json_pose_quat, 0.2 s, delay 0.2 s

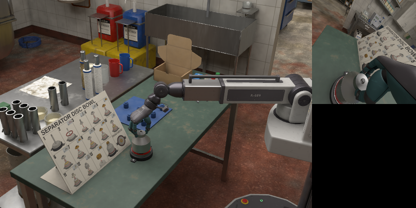R 683 350 124, 0 1 -100, 68 73 1, 37, tips 14 16 122, 24 68 123, 6 67 122, -8 29 64, -16 31 56. Base. Camera 96 1568 1077, 33 -80 -51, -92 -39 1
{"arm": {"position": [0.683, 0.350, 0.124], "rotation": [0.000, 0.365, 0.931, 0.003], "gripper": 0.037, "thumb": [0.014, 0.016, 0.122], "index": [0.024, 0.068, 0.123], "middle": [0.006, 0.067, 0.122], "ring": [-0.008, 0.029, 0.064], "little": [-0.016, 0.031, 0.056]}, "base": [0.000, 0.000, 0.000]}

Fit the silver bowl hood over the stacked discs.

{"arm": {"position": [0.687, 0.349, 0.125], "rotation": [0.001, 0.365, 0.931, 0.003], "gripper": 0.022, "thumb": [0.014, 0.035, 0.118], "index": [0.023, 0.060, 0.122], "middle": [0.006, 0.061, 0.119], "ring": [-0.008, 0.029, 0.063], "little": [-0.016, 0.031, 0.057]}}
